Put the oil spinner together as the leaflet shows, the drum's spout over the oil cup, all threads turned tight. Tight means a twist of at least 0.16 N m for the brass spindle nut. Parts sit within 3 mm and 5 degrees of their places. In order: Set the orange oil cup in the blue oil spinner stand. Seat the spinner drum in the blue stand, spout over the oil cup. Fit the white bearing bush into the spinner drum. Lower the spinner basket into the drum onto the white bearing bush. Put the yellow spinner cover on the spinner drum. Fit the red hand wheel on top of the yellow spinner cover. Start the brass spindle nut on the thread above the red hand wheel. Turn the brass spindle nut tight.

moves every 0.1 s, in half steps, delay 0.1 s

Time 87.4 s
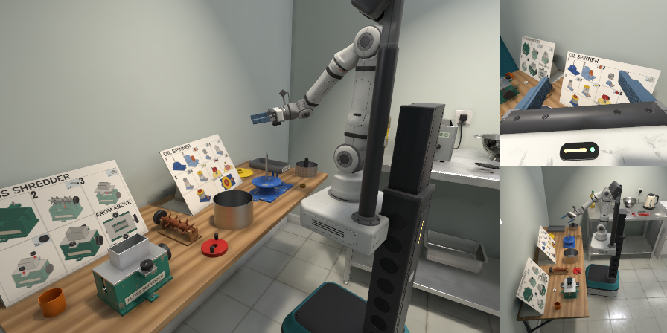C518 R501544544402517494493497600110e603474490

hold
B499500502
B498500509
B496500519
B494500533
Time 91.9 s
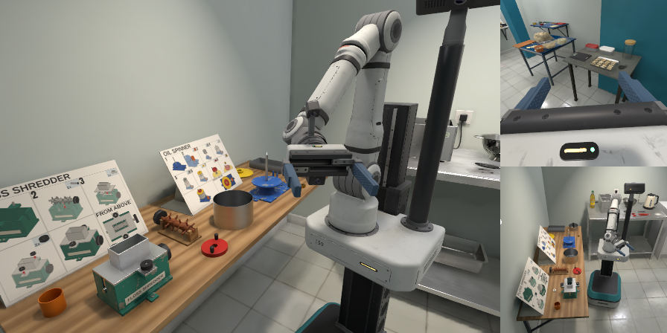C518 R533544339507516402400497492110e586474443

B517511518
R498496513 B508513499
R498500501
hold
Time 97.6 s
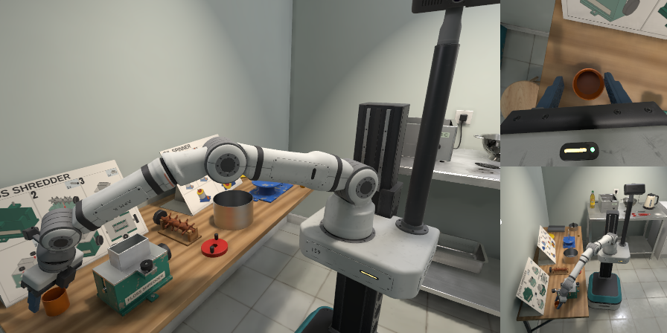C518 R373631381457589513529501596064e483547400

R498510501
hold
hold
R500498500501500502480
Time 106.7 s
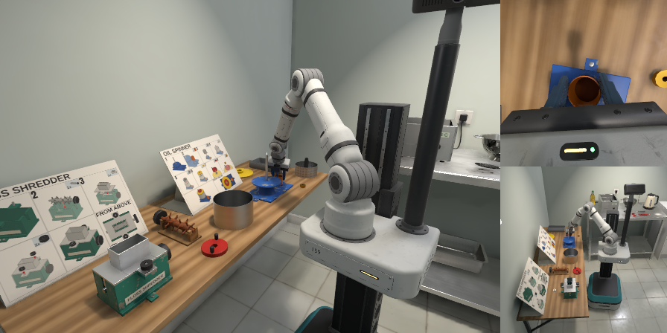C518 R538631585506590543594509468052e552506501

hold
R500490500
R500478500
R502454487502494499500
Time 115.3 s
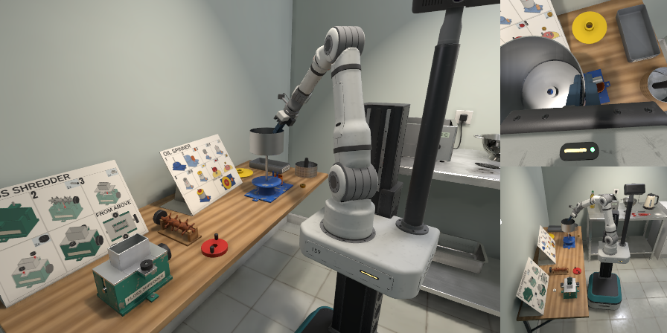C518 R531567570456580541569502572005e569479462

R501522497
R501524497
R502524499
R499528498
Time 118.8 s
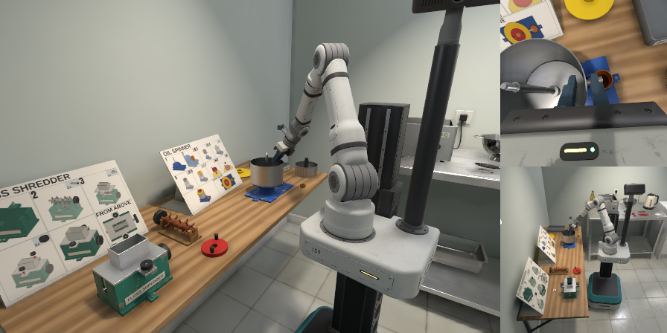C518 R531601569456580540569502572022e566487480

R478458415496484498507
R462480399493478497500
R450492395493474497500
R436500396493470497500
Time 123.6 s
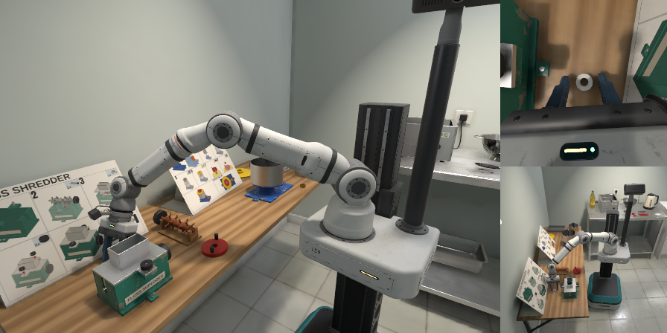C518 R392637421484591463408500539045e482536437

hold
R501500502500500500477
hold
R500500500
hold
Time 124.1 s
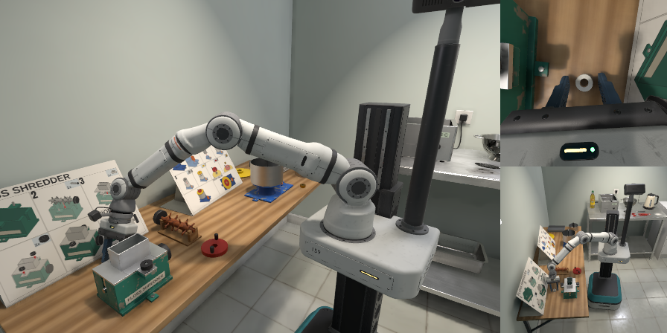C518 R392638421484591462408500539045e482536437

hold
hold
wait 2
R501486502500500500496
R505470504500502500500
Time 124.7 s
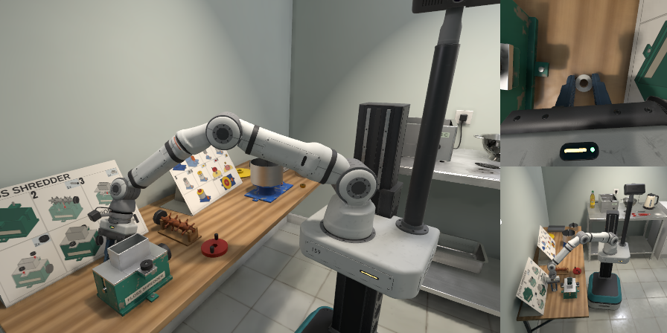C518 R392638420484591462408500539026e482537436

R520450521500508500500
R538440540500514500500
R558442563500522500500
R569450575500526500500
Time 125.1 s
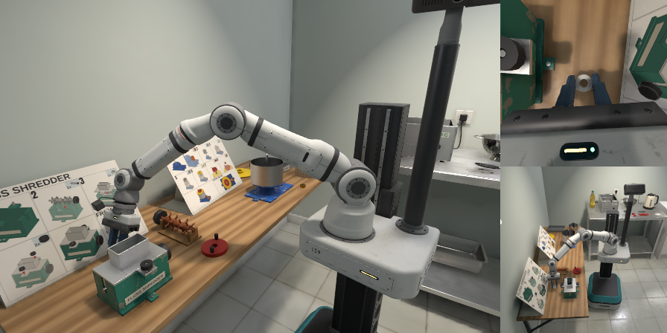C518 R395629424482591463410500544026e486527438

R575456581499530498500
R576456582499530498500
R576458582502530499500
R575458581502528499500
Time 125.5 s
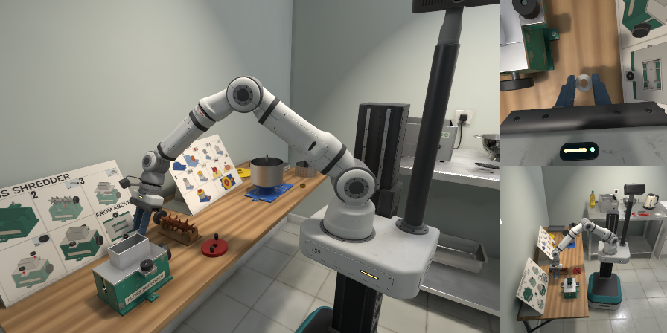C518 R410619440475591467421500561026e499510445

R575458581500528500500
R575458581499530498500
R576458582499530498500
R575458581502528499500
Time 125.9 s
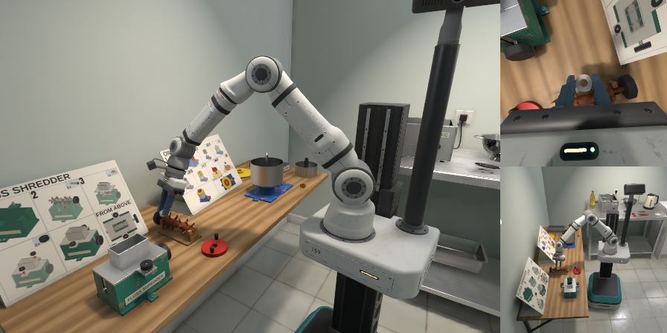C518 R425611456469591473435500576026e513498450

R576458582502528499500
R576456582502530499500
R576456582500530500500
R575456581500530500500
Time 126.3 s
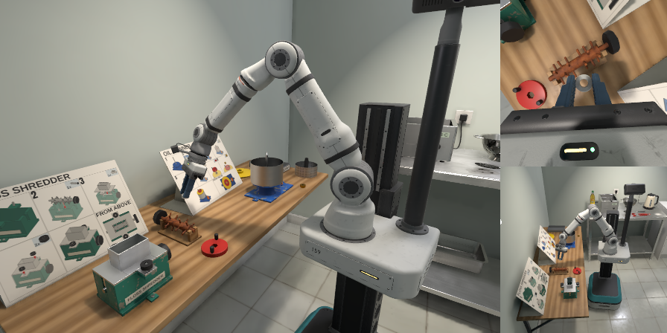C518 R441602473464591480452500588026e527489453

R573458582499530498500
R576458582501528497500
R576460582502528499500
R577460584500530500500
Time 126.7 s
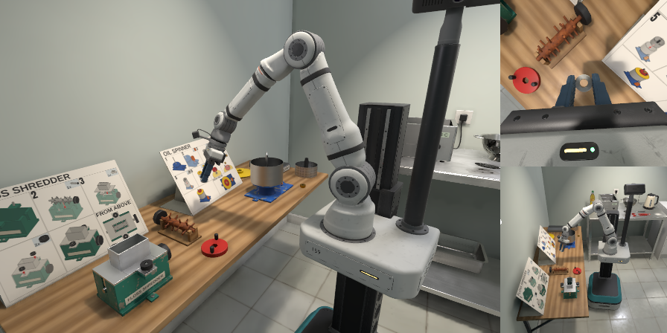C518 R456593490461591488471500596026e541483454

R577462584500532500500
R578466586502532499500
R578470586502532499500
R578476586500532500500
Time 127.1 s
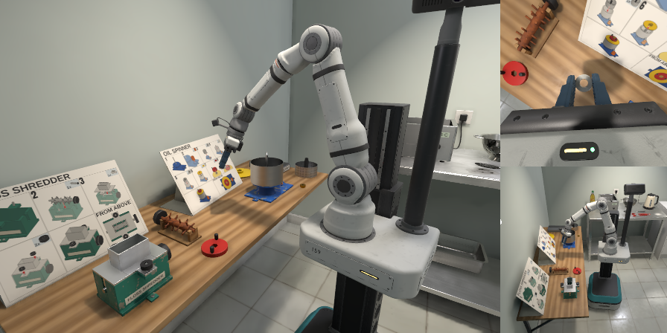C518 R472585507459591497493500600026e552479454

R580480589500534500500
R582484588502534499500
R582488588502536499500
R582492588502536499500
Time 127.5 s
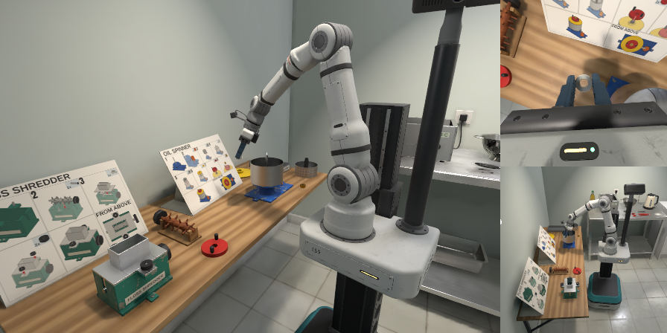C518 R489581524459591506516500599026e558478455

R583496590502536499500
R583498590502536499500
R581500586500536500500
R574500579500532500500
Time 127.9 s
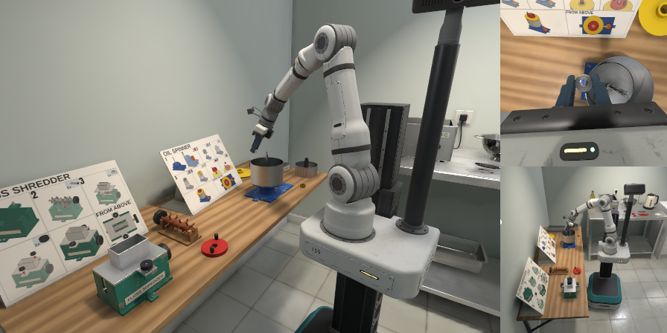C518 R506580542462591517540500591026e562479459

R557500559502524499500
R537500538502516499500
R516500518
R505500509500504500500
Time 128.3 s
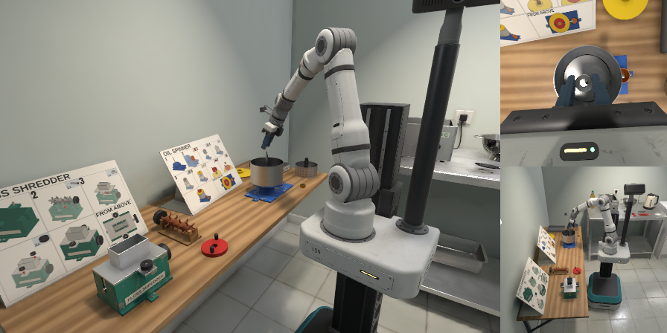C518 R518580555466591523556500583026e563480463

hold
hold
R499502498
R498506497
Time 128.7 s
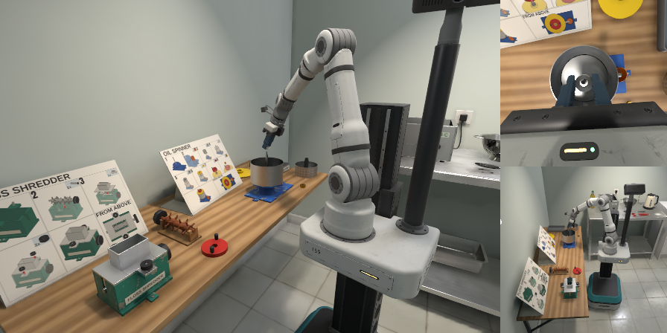C518 R519580556467591524558500582026e563480464

R498514497502500499500
R500520496
R501526497
R502528499
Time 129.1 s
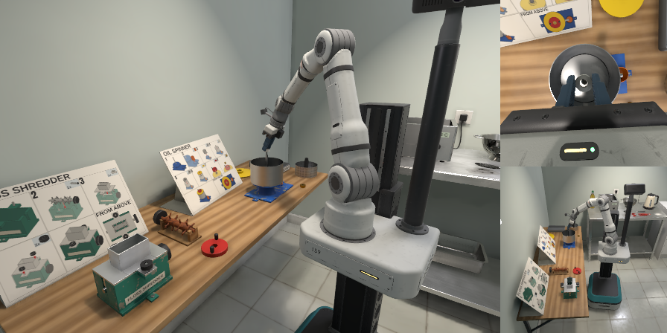C518 R519583555467591525558499582026e563480464

R501528502
R500528500
R500528500
R500532500
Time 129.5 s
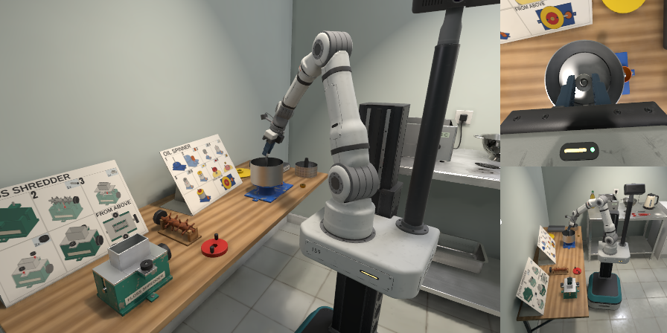C518 R519589555467591525558499582025e562481467

R500552500
R500576500
R500592500499500498500
R500590500
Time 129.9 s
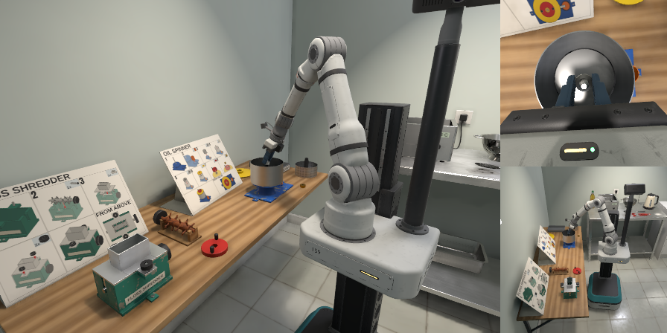C518 R519601555467591524558499582025e560484473

R500570500
R502548499
R502528499
R500516500
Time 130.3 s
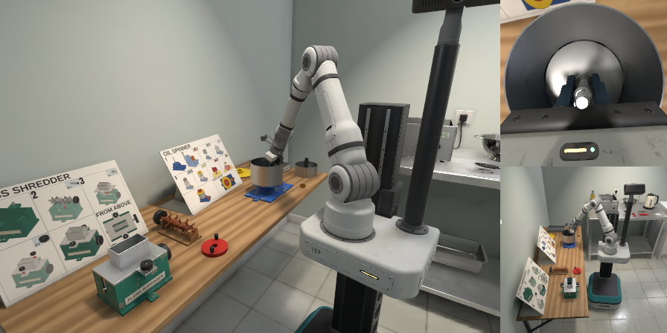C518 R519614555467591524558499582025e557489482

R500510500
hold
hold
hold
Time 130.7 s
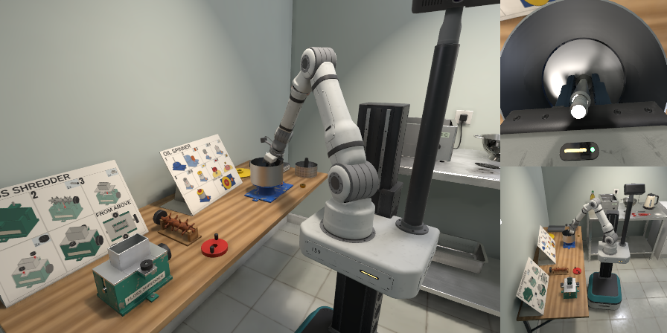C518 R519616555468592523558499582025e556490483

R500500500500500500500
hold
hold
hold
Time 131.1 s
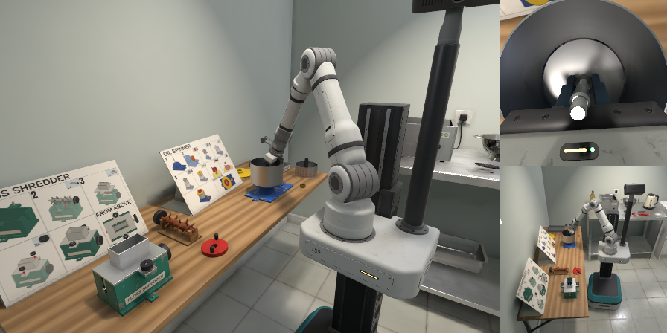C518 R519616555468592523558499582025e556490484

R500500500500500500500
hold
hold
hold
R500500500500500500513
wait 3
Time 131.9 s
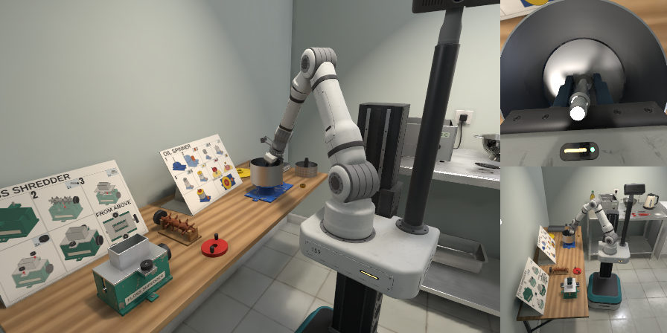C518 R519616555468592523558500582035e556490484

R500496500
R499484498504500502500
R501468497
R501444497
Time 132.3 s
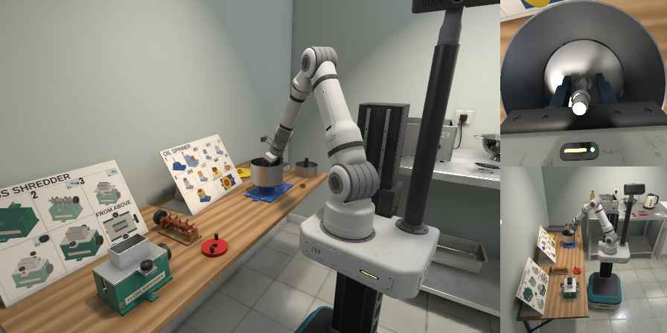C518 R519614555467591524558499582038e557490483

R501424497
R502412496
R506414494501502502500
R510430494506510510500
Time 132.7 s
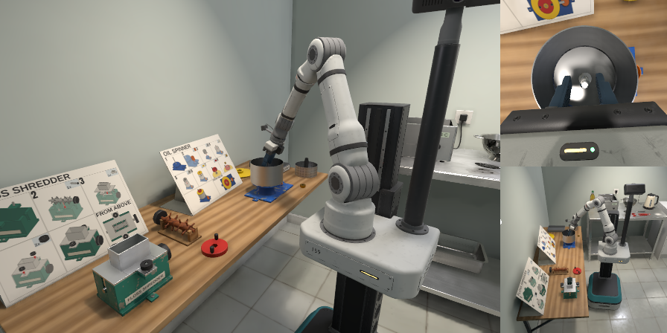C518 R519599554467591525558499582038e560484474

R515446493511518519500
R520456490516522523500
R517462497518526522505
R497480518518528517500
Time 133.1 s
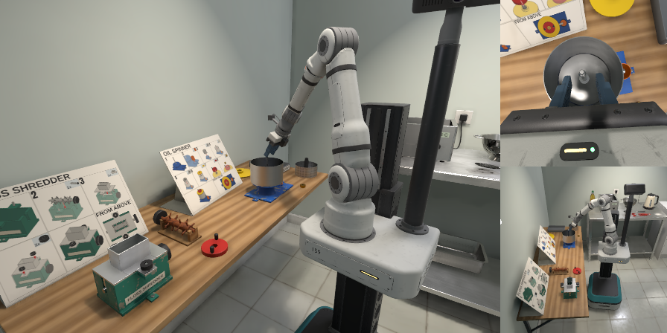C518 R522588553460584537568500574038e565479463

R476500541516530514504
R465514550511528510500
R464514548509526506500
R466512544508522505500
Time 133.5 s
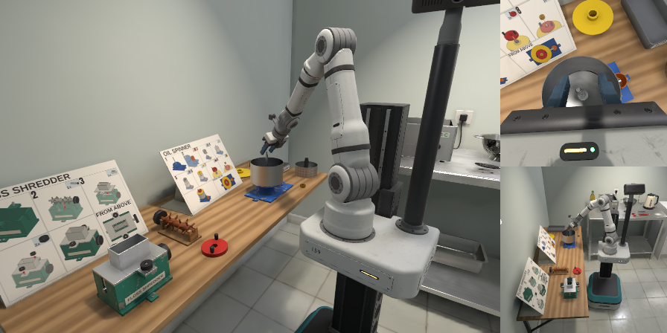C518 R518588561462576553581500559045e564480463

R469512538506520501500
R475510532502518499500
R480506524500514500500
R486504516500510500500
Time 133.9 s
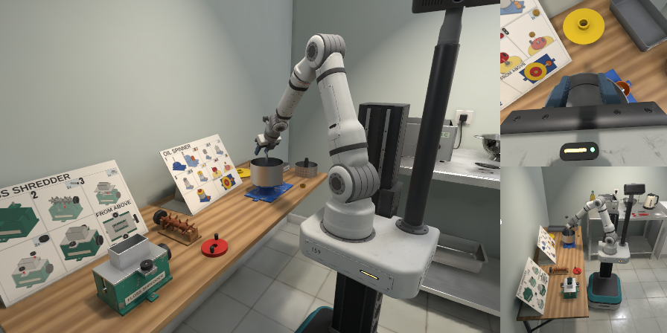C518 R512590568469574560588498547045e558483469

hold
hold
hold
hold
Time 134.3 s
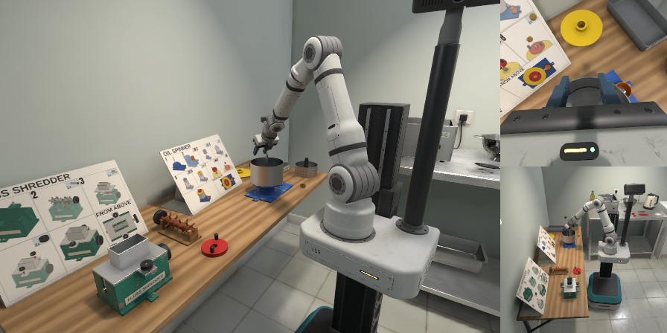C518 R511591570471574560590498544045e556484471

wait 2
B498500497
B491500488
B481500473
R505500504 B471501454
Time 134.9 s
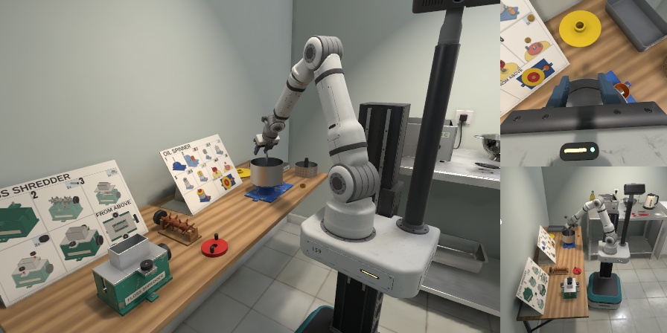C518 R513591572472574561590498544045e557484472

B463502438
R502502503 B457503425
B454504419
R503500500 B455505417
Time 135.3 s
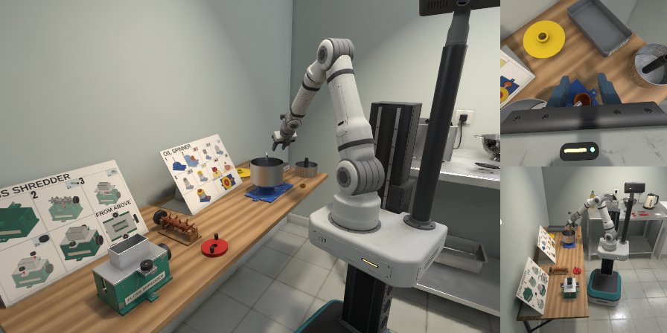C518 R541591591479574564595498532045e570484485

B459506421
B466508435
B475510457
B486513484
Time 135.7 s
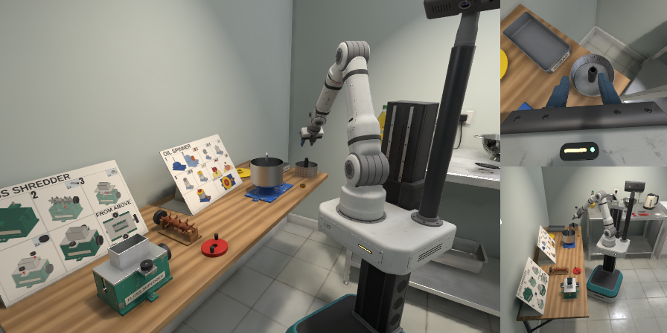C518 R582591611493574566599499512045e590484501

R491498498
hold
R496498499500500500500
hold
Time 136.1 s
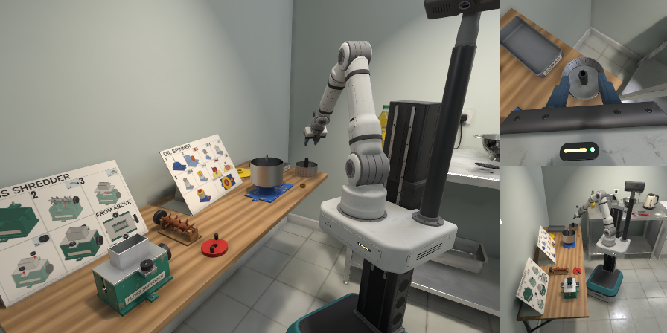C518 R584590612494574567599498511045e593484504

hold
hold
hold
hold
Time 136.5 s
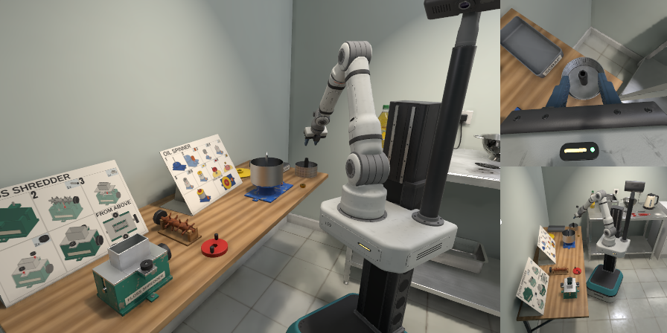C518 R584591612493574567599499512045e593484504

R498510512499504502500 B500500500
R496524527497510500500
R492544552494520501500
R492558568493526502500
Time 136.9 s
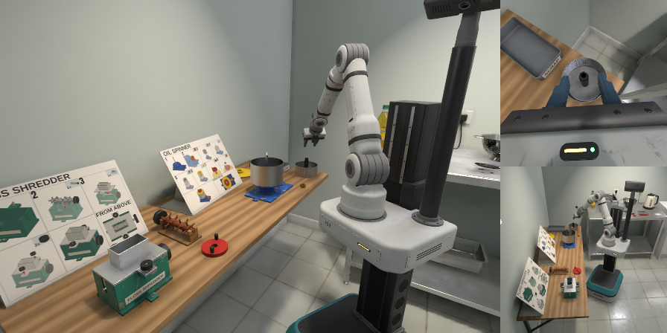C518 R583594615496575566600499507045e592485506

R494570562493524502500
R493568543496518499500
R497562523
R500558510
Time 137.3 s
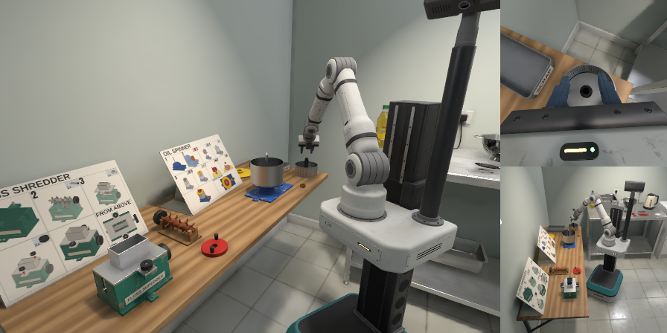C518 R582608626505578562600500492045e588495522

R499556504502500501500
R497556503
R499554502502500501500
R497550500
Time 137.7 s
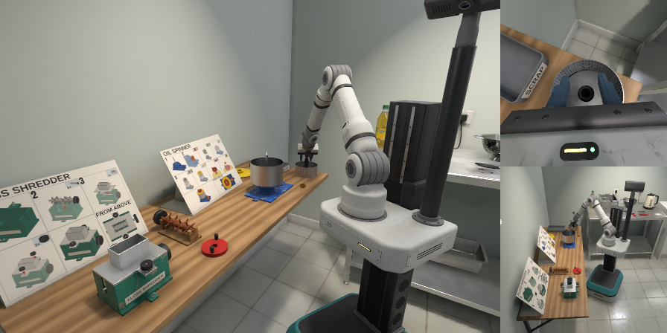C518 R582620627506578562600500491045e587502529

R498538499
R499524502
R500510500
hold
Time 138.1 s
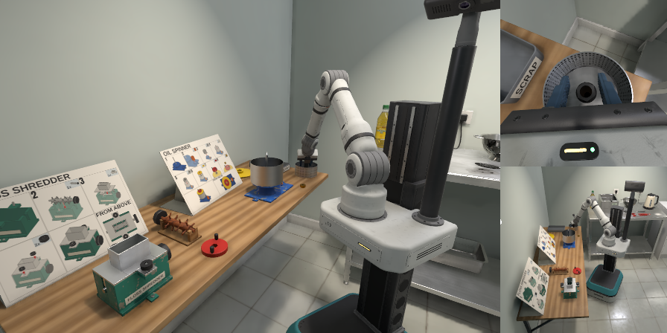C518 R582627627506578562600500491045e586506534

R500500500
R500500500502500501474
hold
hold
